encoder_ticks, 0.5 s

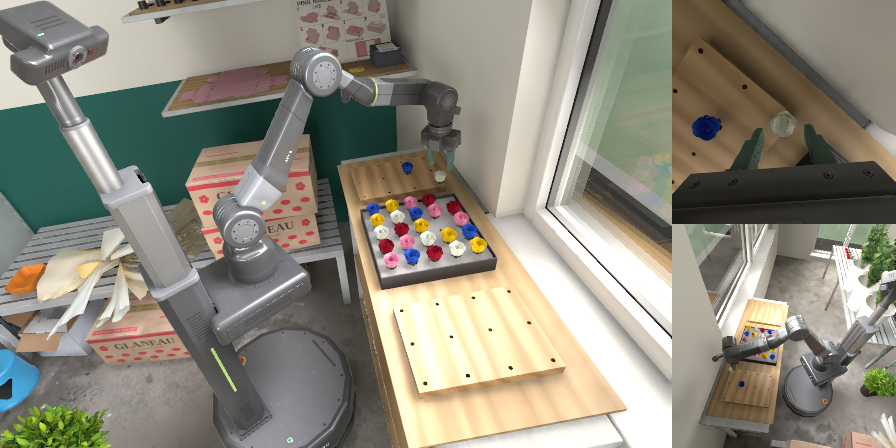R joints 9 49 56 3 69 -25, 693 -156 110, 11 3 -99, 26 -97 0, 52. Torso joints 456. Base. Camera -156 -852 751, 41 67 -62, 79 -60 -12
2150,2603,2687,2079,2833,1766,52,456,0,0,2048

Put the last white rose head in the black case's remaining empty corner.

2149,2610,2692,2081,2819,1765,52,456,0,0,2048
